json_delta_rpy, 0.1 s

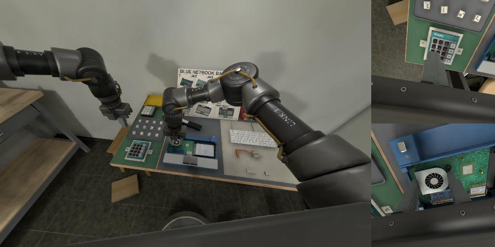R 516 1 33, 0 1 -100, -25 -97 -1, 49. L 549 237 166, 0 0 -100, -25 -97 0, 0. Base. Camera 129 -9 608, 67 -7 -74, -11 -99 0

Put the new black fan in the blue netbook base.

{"right": {"position": {"x": 0.5, "y": 0.3, "z": -1.7}, "grip": 0.35}, "left": {"grip": 0.01}}
